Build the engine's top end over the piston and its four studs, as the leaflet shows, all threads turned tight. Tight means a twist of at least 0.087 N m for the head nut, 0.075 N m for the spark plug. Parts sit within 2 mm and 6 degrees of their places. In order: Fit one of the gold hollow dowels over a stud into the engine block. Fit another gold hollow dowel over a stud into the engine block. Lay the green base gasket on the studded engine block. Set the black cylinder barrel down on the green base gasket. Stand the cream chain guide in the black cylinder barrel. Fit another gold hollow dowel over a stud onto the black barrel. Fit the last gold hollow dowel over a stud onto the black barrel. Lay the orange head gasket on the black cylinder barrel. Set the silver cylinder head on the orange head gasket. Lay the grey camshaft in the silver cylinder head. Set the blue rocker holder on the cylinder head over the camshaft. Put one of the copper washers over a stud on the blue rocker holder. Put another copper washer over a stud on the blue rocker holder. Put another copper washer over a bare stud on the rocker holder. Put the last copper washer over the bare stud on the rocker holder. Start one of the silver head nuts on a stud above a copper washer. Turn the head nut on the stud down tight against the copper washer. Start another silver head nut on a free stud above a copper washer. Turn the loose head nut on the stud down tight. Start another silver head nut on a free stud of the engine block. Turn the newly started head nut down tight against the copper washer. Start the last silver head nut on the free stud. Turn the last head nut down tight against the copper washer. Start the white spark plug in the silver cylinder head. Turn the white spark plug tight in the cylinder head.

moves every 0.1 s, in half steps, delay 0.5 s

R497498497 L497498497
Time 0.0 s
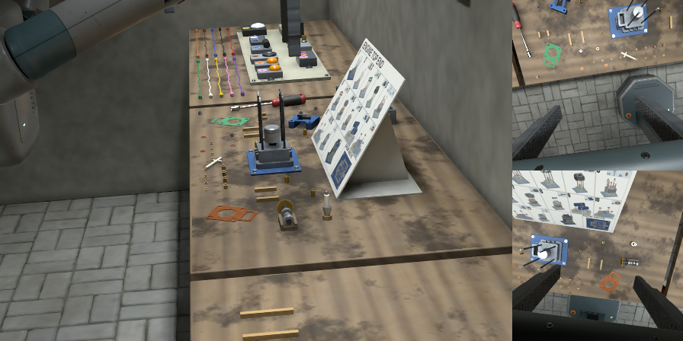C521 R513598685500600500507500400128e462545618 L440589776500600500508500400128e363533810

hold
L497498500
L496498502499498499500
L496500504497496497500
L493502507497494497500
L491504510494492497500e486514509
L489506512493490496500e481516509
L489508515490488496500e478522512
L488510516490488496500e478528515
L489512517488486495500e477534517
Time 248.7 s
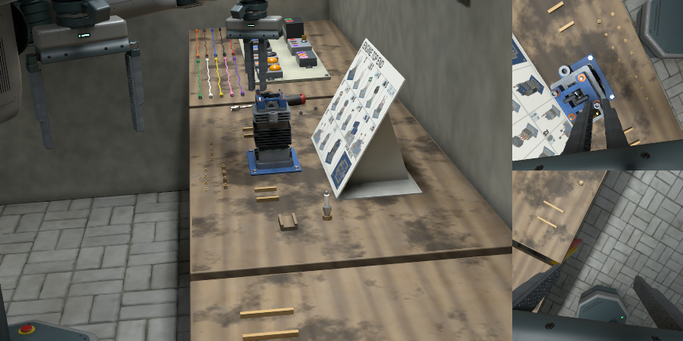C521 R434598550500600501409500458128e354550572 L493635742500600500404500527017e448581813

L499496499500500500483
hold
L497498500
L497498500
L497502500501508499500
L499500501501526499500
L499500501500526500500
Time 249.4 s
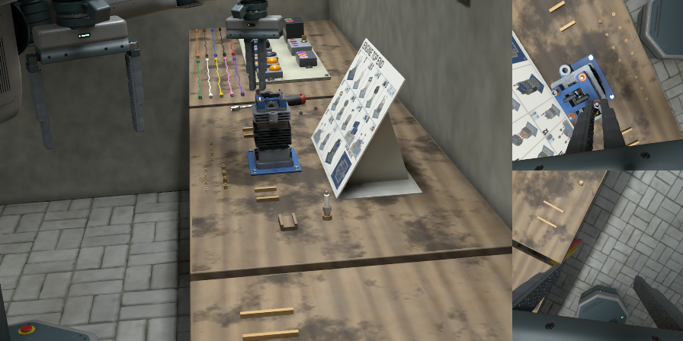C521 R434598550500600501409500458128e354550572 L493635742500600500403500526009e448581813

hold
L497500500
hold
L497498500500500500517
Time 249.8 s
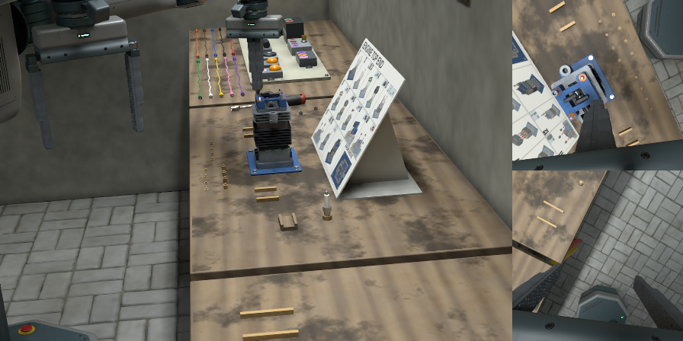C521 R434598550500600501409501458128e354550572 L493635742500600500404500527000e448581813

hold
hold
hold
hold
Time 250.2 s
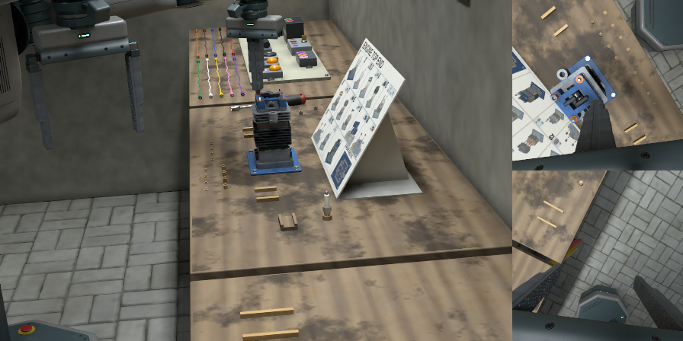C521 R434598550500600501409500458128e354550572 L493635742500600500407500538000e448581813

L497498500500490500500
L497498500500478500500
L499500499501476499500
L499498499500482497500
hold
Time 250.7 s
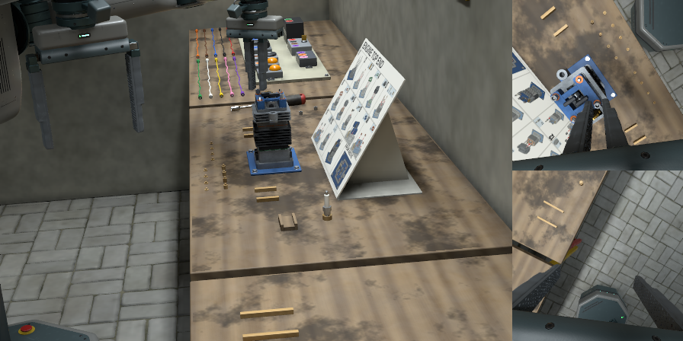C521 R434598550500600501409500458128e354550572 L493635742499600500407499538017e448581813

hold
L497498500500500500500
hold
hold
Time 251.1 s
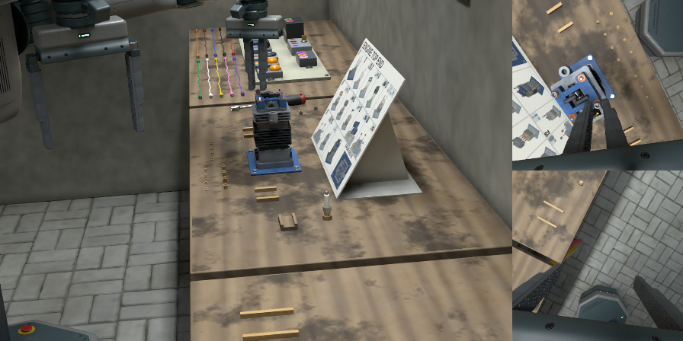C521 R434598550500600501409500458128e354550572 L493635741500600500404500528017e448581813

L497500500
hold
L499500501
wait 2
L497498500
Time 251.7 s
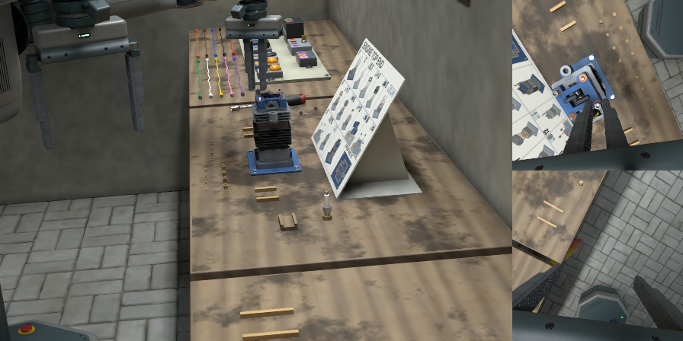C521 R434598550500600501409500458128e354550572 L493635741500600500403500526017e448581813

L497498500500500500483
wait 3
L497498500500508500500
L497498500500546500500
L497498500500590500500
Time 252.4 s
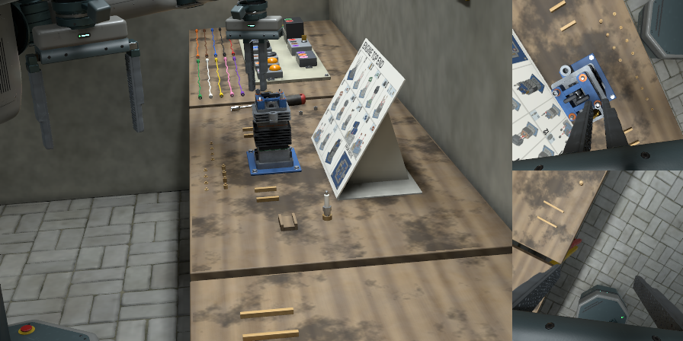C521 R434598550500600501409500458128e354550572 L493635741500600500403500526017e448582813

L497498500500624500500
L497498500500638500500
L497498500500642500500e504500493
L497498500500644500500
